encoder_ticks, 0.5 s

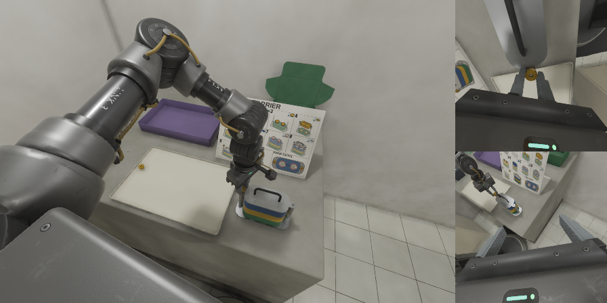R joints 110 81 -79 136 -63 17 -73, 433 -313 426, 45 55 -71, 77 -63 0, 110. L joints 102 15 -126 108 -55 1 -109, 477 146 139, 1 0 -100, -95 32 0, 24. Torso joints 833. Base. Camera 123 34 709, 62 29 -73, 43 -90 0
3302,2969,1146,3590,1335,2237,1221,110,3206,2222,612,3276,1419,2059,803,24,833,0,0,2048

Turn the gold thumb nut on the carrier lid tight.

3302,2969,1146,3590,1335,2237,1220,110,3207,2222,612,3274,1419,2065,800,34,833,0,0,2048
